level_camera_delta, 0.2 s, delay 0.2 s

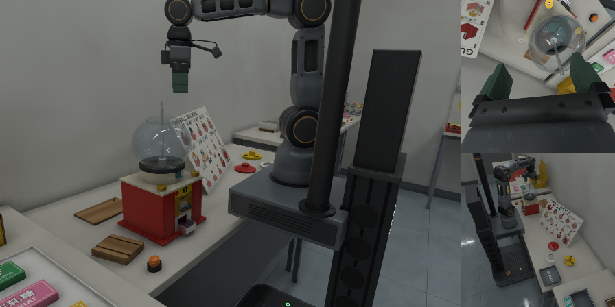R -137 66 847, 1 100 0, 19 0 -98, 94. Base. Camera 464, 2 29 96, 100 -5 0

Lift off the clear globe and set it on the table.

R461511450499500500500 B500500500
